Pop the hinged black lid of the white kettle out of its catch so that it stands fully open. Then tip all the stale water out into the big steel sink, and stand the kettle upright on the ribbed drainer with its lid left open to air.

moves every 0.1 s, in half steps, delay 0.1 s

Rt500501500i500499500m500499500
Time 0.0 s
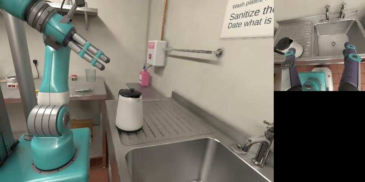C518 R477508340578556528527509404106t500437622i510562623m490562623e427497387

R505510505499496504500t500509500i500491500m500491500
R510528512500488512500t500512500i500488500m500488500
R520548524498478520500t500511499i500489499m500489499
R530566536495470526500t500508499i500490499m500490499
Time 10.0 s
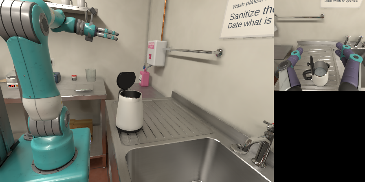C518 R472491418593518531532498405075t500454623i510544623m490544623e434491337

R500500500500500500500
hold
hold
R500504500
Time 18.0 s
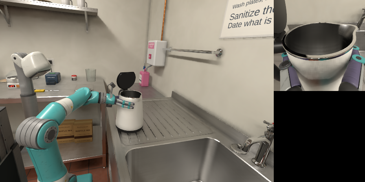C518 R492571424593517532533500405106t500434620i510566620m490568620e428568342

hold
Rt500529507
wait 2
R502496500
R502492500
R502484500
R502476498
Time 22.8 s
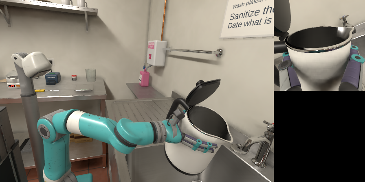C518 R551558342596501528525539412106t500434620i510565621m490568620e436567351

R498498502541498489500
R498500502541498489500
R500502502541496487500
R500502502541494487500
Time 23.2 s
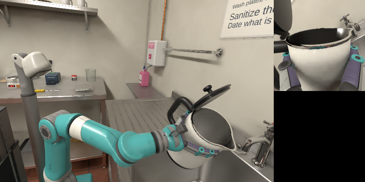C518 R552559341595487528530558424106t500434620i510565621m490568620e437567351

R498502500541492487500
R498502500543492488500
R500502500543490490500t500526506m500468508
R502502500540488491500
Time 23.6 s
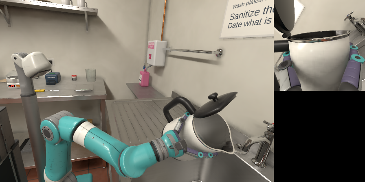C518 R552560341591470527540572443106t500435621i510565621m490568620e439567350

R500502500540488493500
R500504500543486498500
R498502500544484504500t500525506m500466508
R498502500543484508500
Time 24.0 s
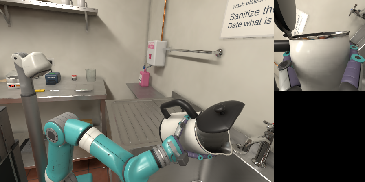C518 R552562341587458526549581467106t500435621i510565621m490569619e443568349

R500502502541484510500
R500504500541484512500
R500502500540484514500
R500498500538482513500t500537507i500470507m500468509
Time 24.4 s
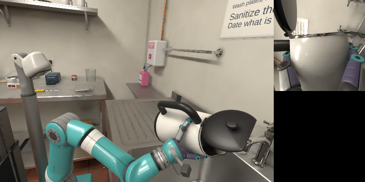C518 R552563341586456525547588496106t500435620i510565621m490568619e444568349

R500496500538482513500
R500496500538484513500
R498494500538484515500
R498494500537484517500
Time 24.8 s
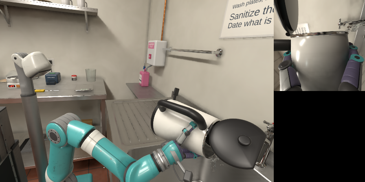C518 R552564341586456525539589523106t500436621i510565622m490569619e444568349

R498494500537484519500
R500494500536484523500
R500496500534486525500
R500496500534488525500
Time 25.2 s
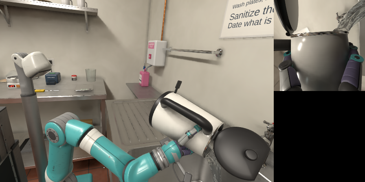C518 R552563341588460526523583550106t500436621i510565622m490569619e442568349

R500496500534488525500
R498494500532488522500
R498496500529488520500
R500498500527490517500
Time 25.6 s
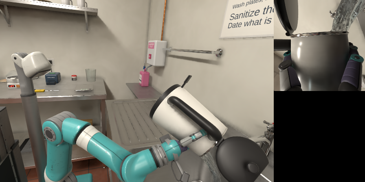C518 R552563341591466526508574567106t500436621i510565622m490569619e441567350

R500498500520494512500
R500496502515496509500
hold
hold
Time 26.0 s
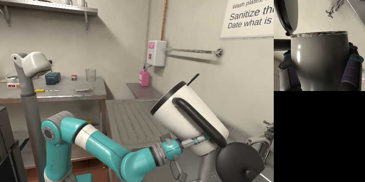C518 R552563341592469526499563577106t500436621i510565622m490569619e440567350

hold
hold
hold
hold
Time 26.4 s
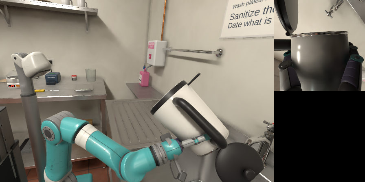C518 R552563341592469526499563578106t500436621i510565622m490569619e440567350

hold
hold
hold
hold
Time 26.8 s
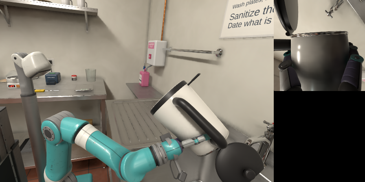C518 R552563341592469526499563578106t500436621i510565622m490569619e440567350

hold
hold
hold
hold
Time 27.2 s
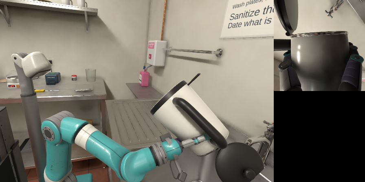C518 R552563341592469526499563578106t500436621i510565622m490569619e440567350

hold
hold
hold
hold
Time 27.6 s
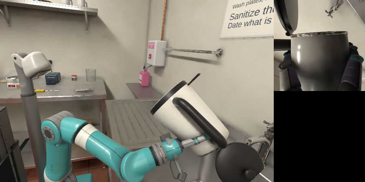C518 R552563341592469526499563578106t500436621i510565622m490569619e440567350

hold
hold
R500498500498502502500
R500498500490504498500
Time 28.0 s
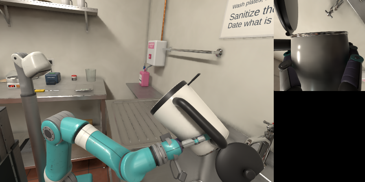C518 R552563341592469526499563578106t500436621i510565622m490569619e440567350

R500498500483506495500
R500498500477508492500
R500498500470512486500
R500498502465516479500
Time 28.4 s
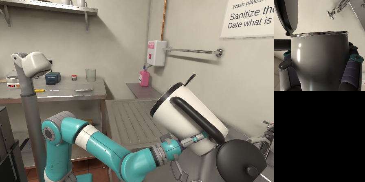C518 R552563341591468526506572569106t500436621i510565622m490569619e440567350

R500498500462518476500
R500498500461520478500
R500498500461522480500
R500498502459522482500
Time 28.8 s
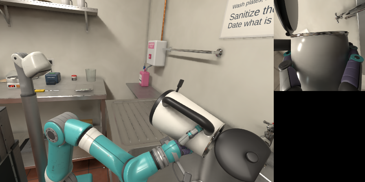C518 R552563341588459525527586544106t500436621i510565622m490569619e443568349

R500498500458522486500
R500496500458522488500
R500492500457522490500
R500488500459524490500
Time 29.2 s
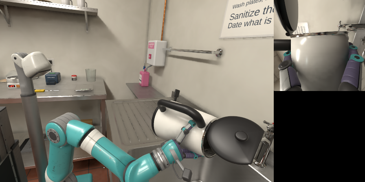C518 R552563341586456525544590507106t500436621i510565622m490569619e444568349

R498484500459522492500
R498484500458520496500
R498484498456520504500
R498484500455518510500
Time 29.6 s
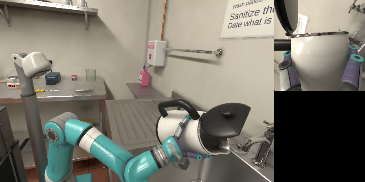C518 R552561341587459526548582469106t500436621i510565622m490569619e443568349

R498484502454514516500
R498486500456510518500
R498484500457508520500
R497486504457506520500
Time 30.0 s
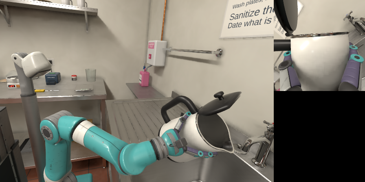C518 R552559342593477528536568436106t500436621i510565622m490569619e438567351

R491490527463502513500
R485496556466496506500
R480498584463488501500
R477498597458484498500
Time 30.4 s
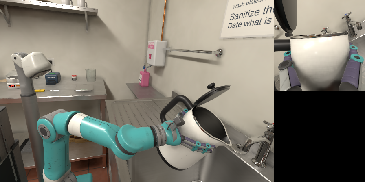C518 R550558350595496531530544415106t500436621i510565622m490568619e433567353

R477496601456482494500
R477494599457480492500
R474494603463478491500
R473494611471476492500
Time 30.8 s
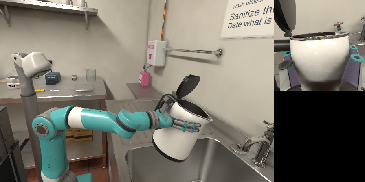C518 R546558371590504543542513410106t500435621i510565622m490568620e430567354

R472496617484474497500
R474496617496474499500i500470507m500470509
R474498615502474500500
R474500615502472500500
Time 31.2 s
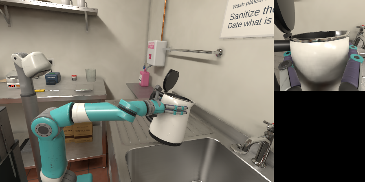C518 R541558393583507555555501417106t500435621i510564622m490568620e430567354

R474506615502472502500
R474512613502474502500
R477518601504478503500
R480524582502484502500
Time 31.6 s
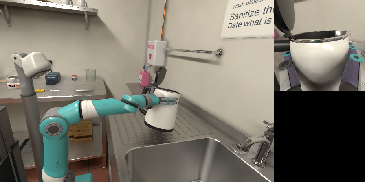C518 R536559418571507570570501428106t500435621i510564622m490567621e435567356

R487524557502490502500t500537507m500472508
R491520535
R493518513
R492516499
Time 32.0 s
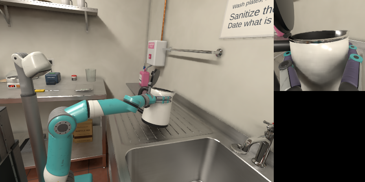C518 R533564431566506575575502434106t500435621i510564622m490567621e438567358

R490514488
R487512483500500500500
R487514483
R487516483
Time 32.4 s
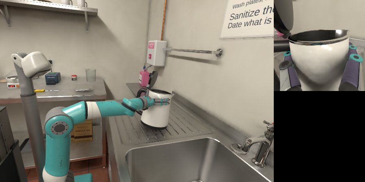C518 R531567430566506575575501434106t500435621i510564622m490567621e435567357

R488512486
R490508488t500538506i500469507m500474507
R493506495
hold
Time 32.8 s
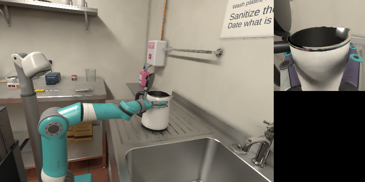C518 R529569427566506575575501434106t500436622i510565622m490567621e432567355

R500502500
hold
R502504498496500501500t500528506i500476506m500482506
R502506498t500509503i500492503m500494502
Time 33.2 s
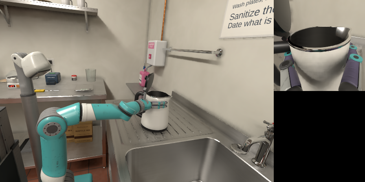C518 R528569427566506575575501434106t500436622i510565622m490566621e432567355

R502508500t500499500i500501500m500501500
R502512500500500500500t500498500i500502499m500502499
R502512500t500498499i500503498m500503498
Rt500497498i500504497m500504497
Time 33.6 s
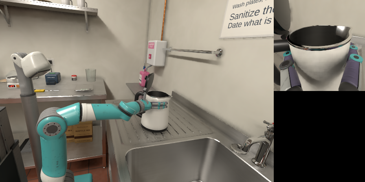C518 R528571426566507575575500434106t500433621i510567621m490569620e432567355

R500502500t500489491i500511492m500510492
R490500488t500482486i500516490m500515490
R478498475t500487490i500512492m500511493
R465494459m500506496
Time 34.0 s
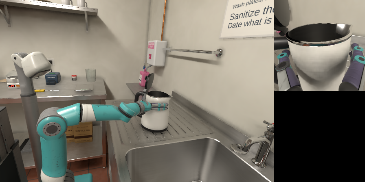C518 R527571426566507575575500434106t500423613i510577615m490577614e431567354

R455492447t500499499
R448490439m500500499
R450488442
R457488449
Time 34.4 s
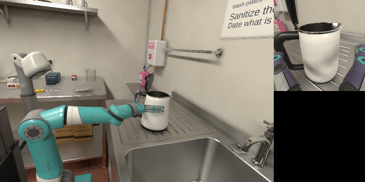C518 R518570415566506575575500434106t500416608i510583610m490583610e419567350

R467492461
R482496478
hold
hold
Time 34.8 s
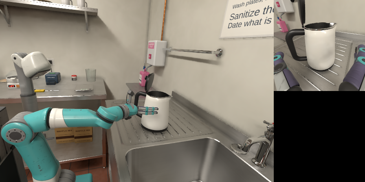C518 R511568407566506575575500434106t500416608i510583610m490582611e410570349

hold
hold
hold
hold
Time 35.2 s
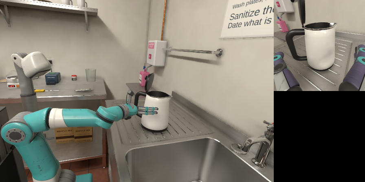C518 R511568407566507575575500434106t500416608i510583610m490582611e410570349

hold
hold
hold
hold
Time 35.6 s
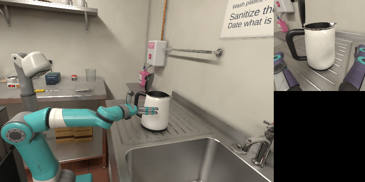C518 R511568407566507575575500434106t500416608i510583610m490582611e410569349

hold
hold
hold
hold
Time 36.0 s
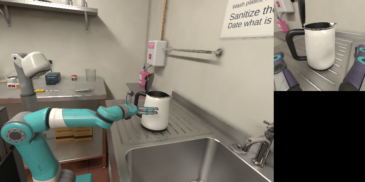C518 R511568407566507575575500434106t500416608i510583610m490582611e410569349

hold
hold
hold
hold
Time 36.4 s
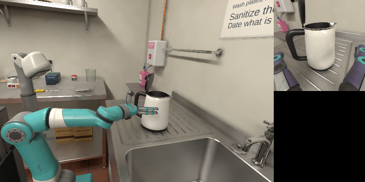C518 R511568407566507575575500434106t500416608i510583610m490582611e410569349

done
